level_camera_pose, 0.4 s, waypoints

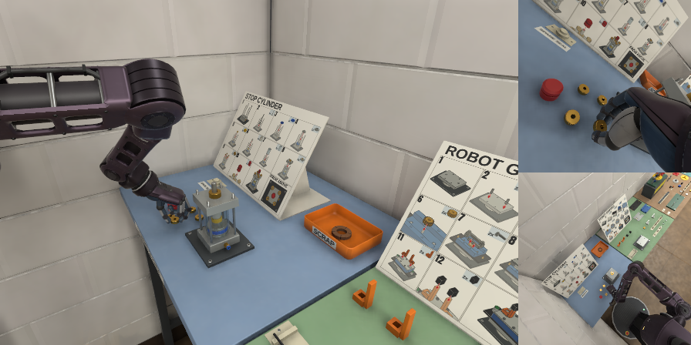R -221 448 657, 0 100 1, 93 0 36, 16, tips 13 25 104, 19 52 105, 5 54 105, -8 34 52, -17 33 48. Base. Camera 1328, 0 44 90, 100 1 0
R445612414500600501593500536016t500500500i500500500m500500500r500500500l500500500 B500500500

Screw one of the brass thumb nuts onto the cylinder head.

R445588414500600500593500536000t501510497i500496499m500494498r500500497l500500497
